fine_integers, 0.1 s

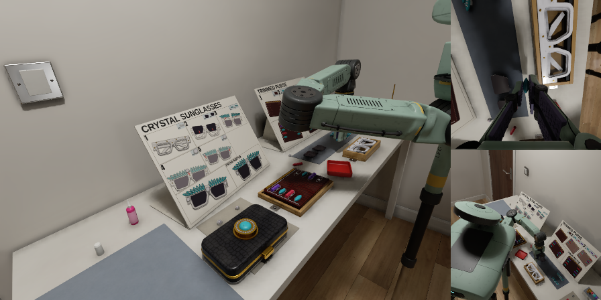R 346 -325 74, 0 -1 -100, -61 79 -1, 10. Base. Camera 734 512 401, 7 -92 -39, -99 -4 -10
34625,-32461,7376,10072,-29729,149,1014,0,0,0

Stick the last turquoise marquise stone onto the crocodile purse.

38458,-26585,7336,10524,-29601,-31,727,5,4,-1
